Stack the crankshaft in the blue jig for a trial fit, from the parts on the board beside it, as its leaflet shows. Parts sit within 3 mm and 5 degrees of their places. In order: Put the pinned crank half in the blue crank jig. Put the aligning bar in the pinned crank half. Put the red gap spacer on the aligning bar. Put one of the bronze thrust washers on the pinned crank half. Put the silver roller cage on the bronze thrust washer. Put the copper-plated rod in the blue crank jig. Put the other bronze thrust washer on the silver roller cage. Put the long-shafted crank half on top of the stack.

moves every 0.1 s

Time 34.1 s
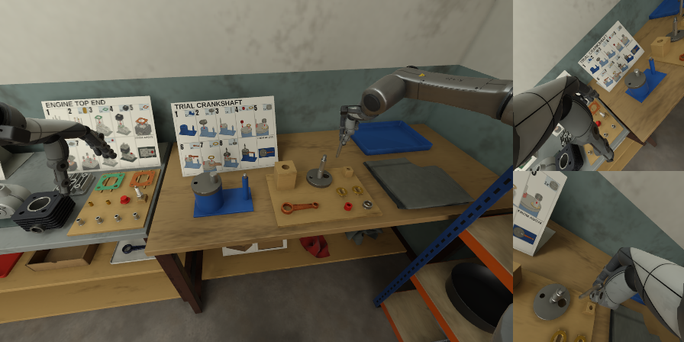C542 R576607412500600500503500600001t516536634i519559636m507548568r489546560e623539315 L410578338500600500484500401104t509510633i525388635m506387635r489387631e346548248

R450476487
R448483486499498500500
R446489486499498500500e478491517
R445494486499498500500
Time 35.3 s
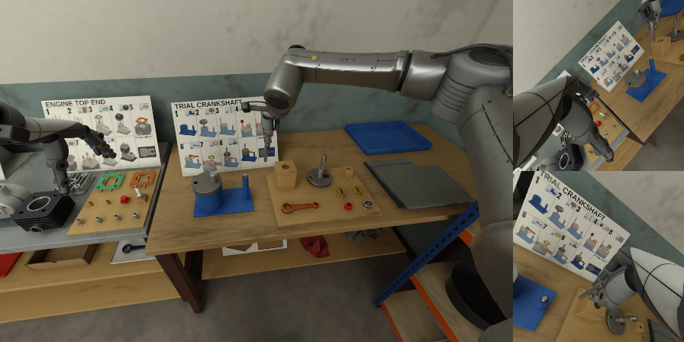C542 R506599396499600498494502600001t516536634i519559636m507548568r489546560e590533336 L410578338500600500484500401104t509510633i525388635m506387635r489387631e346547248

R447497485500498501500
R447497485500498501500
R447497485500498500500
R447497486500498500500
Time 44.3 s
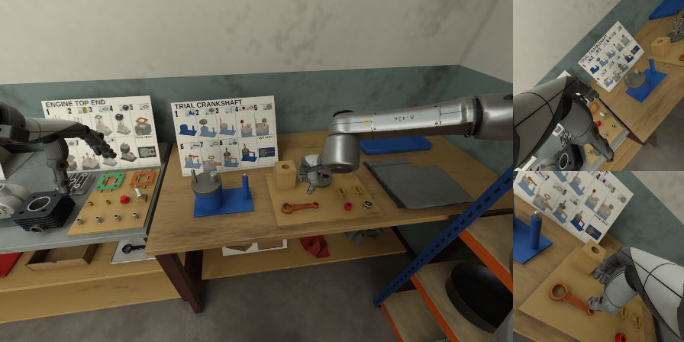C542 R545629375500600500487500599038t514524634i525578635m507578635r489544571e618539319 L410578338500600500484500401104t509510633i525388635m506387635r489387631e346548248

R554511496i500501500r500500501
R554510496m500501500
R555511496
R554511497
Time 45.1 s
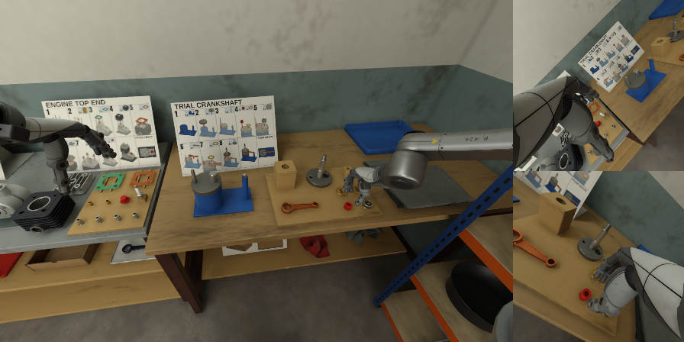C542 R582639373500600500487500599041t514522634i525579635m507580636r489544571e635537298 L409578338500600500484500401104t509510633i525388635m506387635r489387631e345548249

R502506499
hold
hold
hold
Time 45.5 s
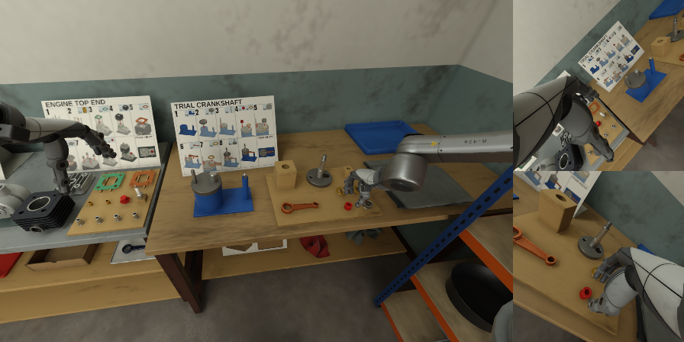C542 R583641373500600500487500599041t514522634i525579635m507580636r489544571e635538298 L410578338500600500484500401104t509510633i525388635m506387635r489387631e346548249

hold
hold
R498499499
hold
R499499499
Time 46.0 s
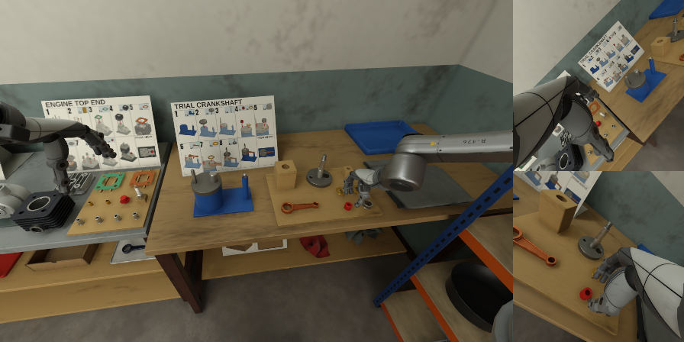C542 R583641373500600500487500599041t514522634i525579635m507580636r489544571e635538298 L410578338500600500484500401104t509510633i525388635m506387635r489387631e346548249

hold
hold
R499505499
R499512499
R499517499e494508511
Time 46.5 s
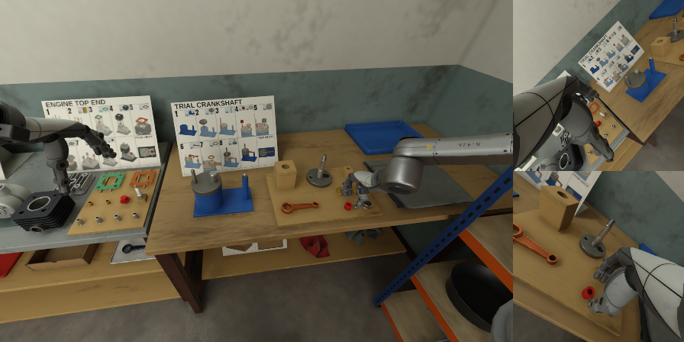C542 R583645373500600500487500599041t514522634i525579635m507580636r489544571e635539299 L410578338500600500484500401104t509510633i525388635m506387635r489387631e346548249

R500518499
R500516499500500500500
R500512499
R499505499
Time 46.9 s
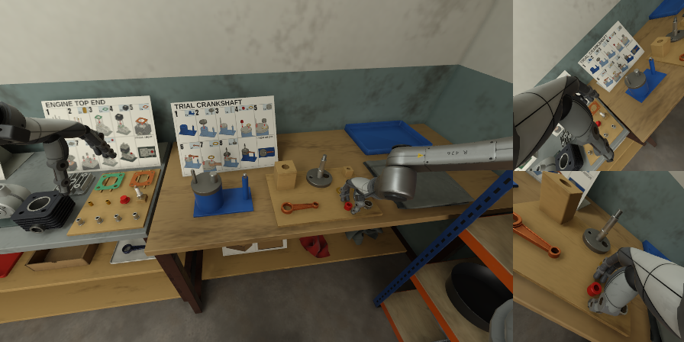C542 R583651373500600500487500599041t514522634i525579635m507580636r489544571e633543302 L410578338500600500484500401104t509510633i525388635m506387635r489387631e345548248

hold
hold
hold
Rt501504500i500497500m500496500
Rt501505500i500495500m500495500
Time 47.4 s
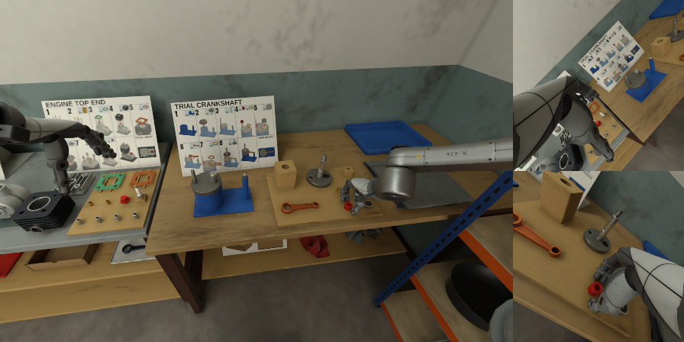C542 R582651373500600500487500599038t514523634i525578635m507578636r489544571e633543302 L410578338500600500484500401104t509510633i525388635m506387635r489387631e346548249

Rt501505500i500495500m500495500
Rt501504500i500495500m500495500
Rt501504500i500495500m500495500
Ri500495500m500495500
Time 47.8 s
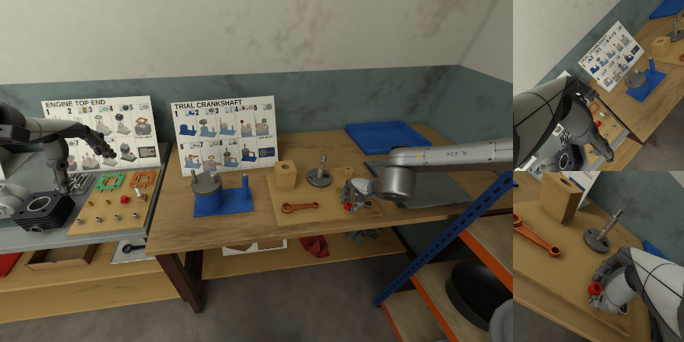C542 R582651373500600500487500599028t515528634i525572635m507572636r489544571e633543302 L410578338500600500484500401104t509510633i525388635m506387635r489387631e346548249

Rt501504500i500495500m500494500
Rt501504500i500495500m500494500
Ri500495500m500494500
Rt500499500i500499500m500494500
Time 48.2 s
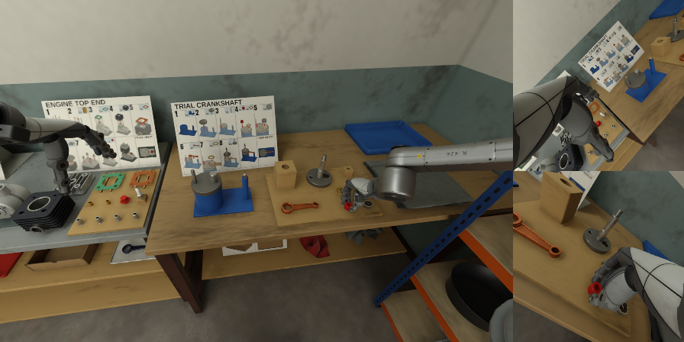C542 R582651373500600500487500599019t515531634i526567636m507566636r489544571e633543302 L410578338500600500484500401104t509510633i525388635m506387635r489387631e346548249

Rt500503499i500498499m500498499
Rt501510498i499496499m500497498r500500498
Rt501513497i499495499r500500497
Rt501510498i499496499r500500497
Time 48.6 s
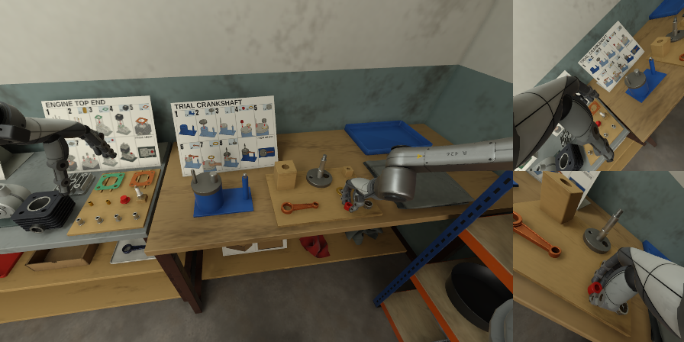C542 R582651373500600500487500599018t516532634i526567636m507565636r489544569e633543302 L410578338500600500484500401104t509510633i525388635m506387635r489387631e346548249

Rt501510497i499495498m500496498r500500497
Rt501509498r500500497
R500496499t501510497r500500497
R500491499t501510497r500501497
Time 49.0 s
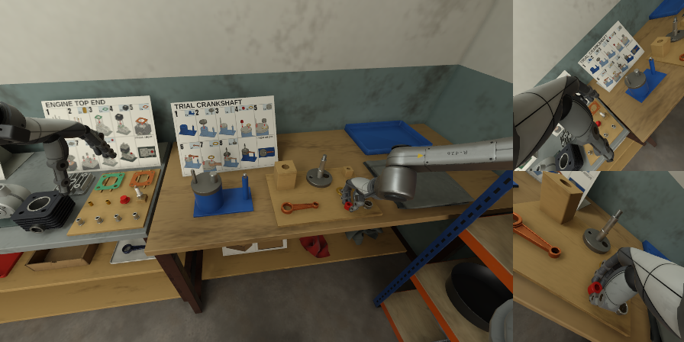C542 R583650373500600500487500599017t516532634i525567635m507565635r489544565e633543302 L410578338500600500484500401104t509510633i525388635m506387635r489387631e345548248

R495483499t501510497r500501497
R485476500t500509498r500501497
R471474501t500509498r500501497
R457478501t500509498
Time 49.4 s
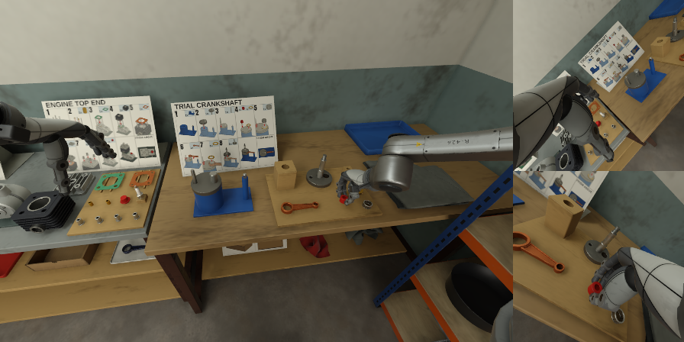C542 R576642373500600500487500599018t516532634i525567635m507565635r489545562e633539303 L409578338500600500484500401104t509510633i525388635m506387635r489387631e345548249

R448482502t501511497i499494498m500495498r500501498
R446483503t501513497i499493498m500494498r500501499e475501530
R447483502t501514496
R447483501t501513496m499494497
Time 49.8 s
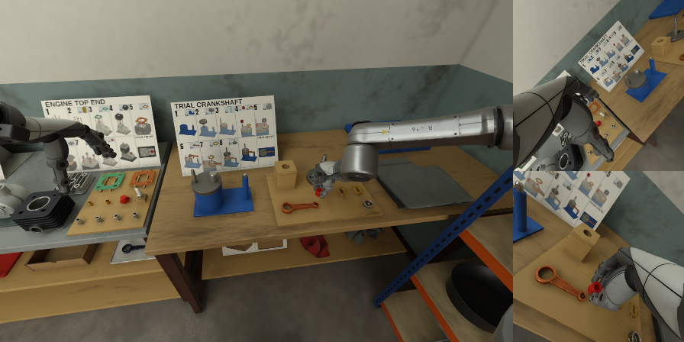C542 R551634375500600500487500599017t516533634i526567635m507565636r489546560e624539313 L410578338500600500484500401104t509510633i525388635m506387635r489387631e346548248

R447483501t501513496
R447483502t501513497
R448483502t501513497
R447483502t501513497e461497527
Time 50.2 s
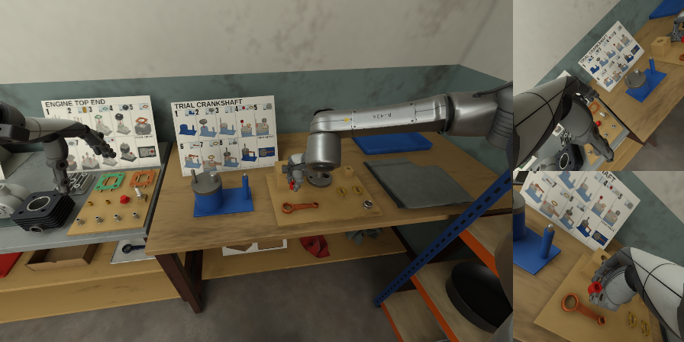C542 R528627376500600500487500599017t516533634i526567635m506565635r489546560e610540326 L410578338500600500484500401104t509510633i525388635m506387635r489387631e346547248

R447483501t501513496
R447482502t500513496
R447483502t500513496i499492498
R448484502t500513496
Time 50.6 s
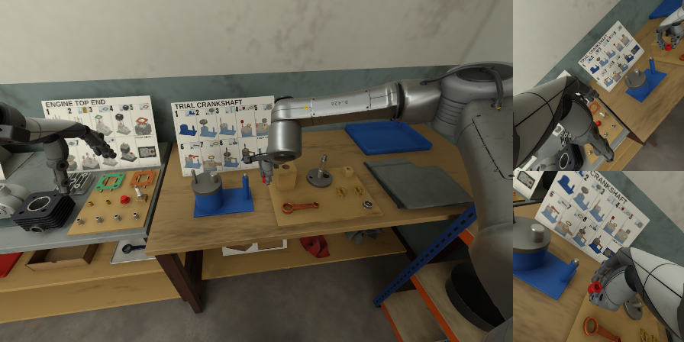C542 R505621378500600500487500599017t516533634i526567635m506565635r489546560e592539336 L410578338500600500484500401104t509510633i525388635m506387635r489387631e346548248

R448484501t500513496
R448484502501500501500t500513496m500495498
R448485502t500513496
R447485502t500513496
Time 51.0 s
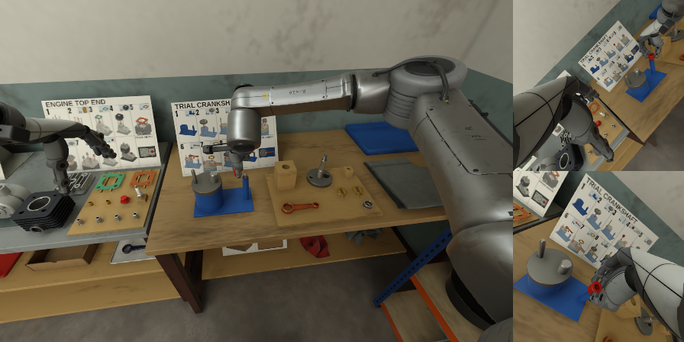C542 R482614379500600500487500599017t516533634i526567636m506565635r489546560e572538342 L410578338500600500484500401104t509510633i525388635m506387635r489387631e346548248

R447486501t500513496
R448486501t500513496
R449486502t500513496
R450485502t500513496
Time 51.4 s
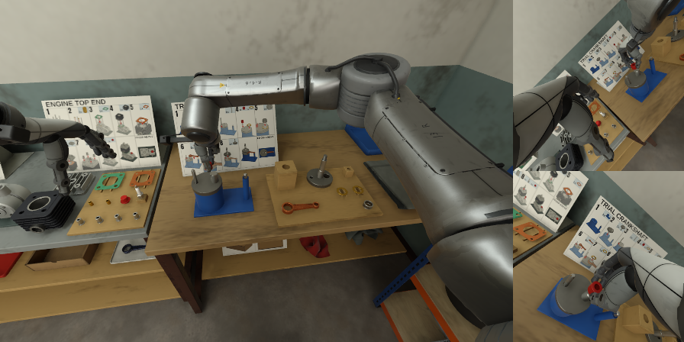C542 R460609380500600500487500599017t516533634i526567636m506565635r489546560e551538343 L410578338500600500484500401104t509510633i525388635m506387635r489387631e346547248

R459491501t500513496
R474501500t500513496
R488505500t500513496
R498503500t500513496i498492497
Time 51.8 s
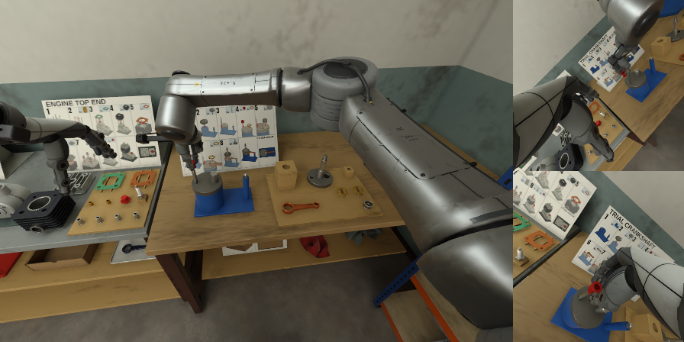C542 R449609381500600500487500599017t516533634i526567636m506565635r489546560e538539342 L410578338500600500484500401104t509510633i525388635m506387635r489387631e347548248

Rt500513496
Rt500513496
R501499499t500513496
Rt500513497
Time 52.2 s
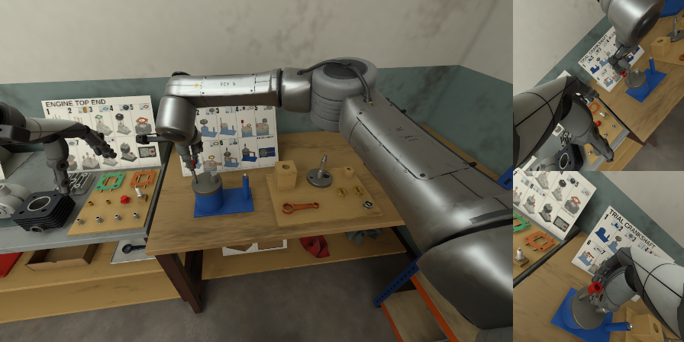C542 R449609381500600500487500599017t516533634i526567635m506565635r489546560e538539342 L410578338500600500484500401104t509510633i525388635m506387635r489387631e346548248

Rt500513497
R503499499t500513497
Rt500513496
Rt499513496
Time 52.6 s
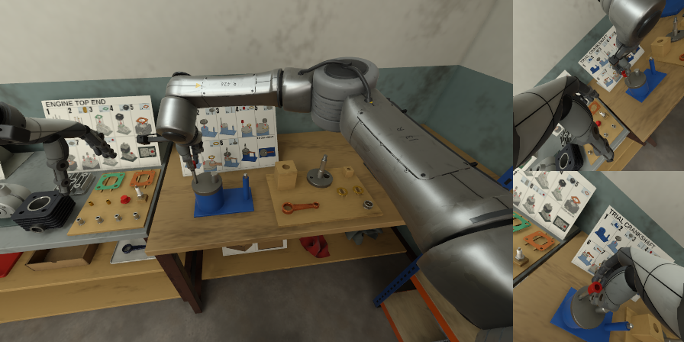C542 R449609381499600500487500599017t516533634i526567635m506565635r489546560e538539342 L410578338500600500484500401104t509510633i525388635m506387635r489387631e346548248

Rt499513496
Rt499513496
Rt499513496
R501500499500500501500t499513496
R501502499500500502500t499513496
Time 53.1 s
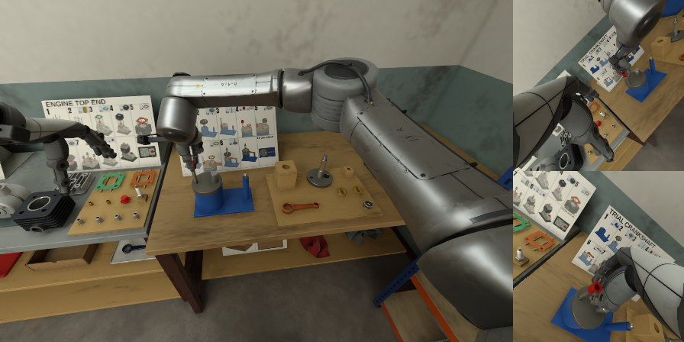C542 R449610381499600500487500599017t516533634i526566635m506565635r489546560e538539342 L410578338500600500484500401104t509510633i525388635m506387635r489387631e346548248

R501505499t499513496
R501508499501500501500t499513497
R501512499t499513497
R502515499t499513497
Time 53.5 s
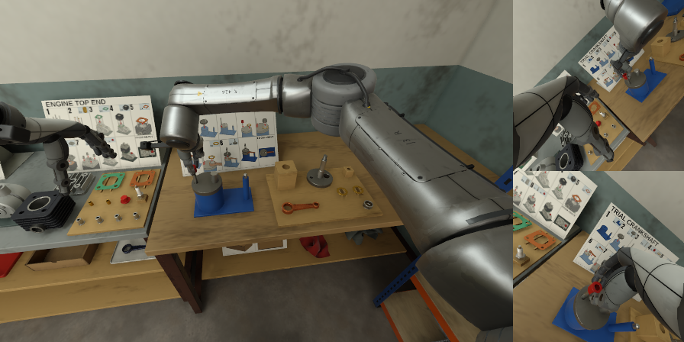C542 R449614381498600501487499599017t516532634i526566635m506565635r489546560e539542343 L410578338500600500484500401104t509510633i525388635m506387635r489387631e346548248

R502518499t499513496
R501518499t499513496m500496499
R501517499t499513496
R501516499t499513496
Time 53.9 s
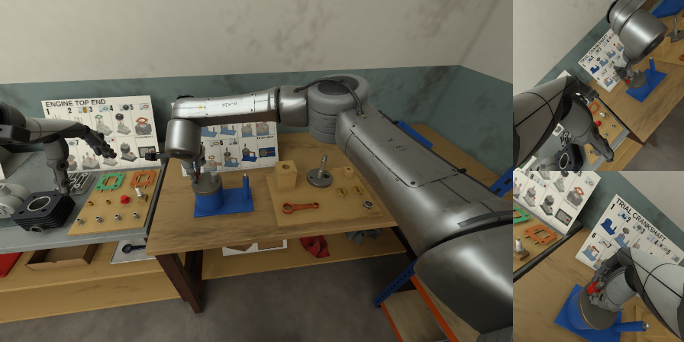C542 R449622381498600501487499599017t516533634i526567635m506565635r489546560e538546343 L410578338500600500484500401104t509510633i525388635m506387635r489387631e346548248

R501513499t499513496m500495498
R501509499t499513496
Rt498513496
Rt498513496
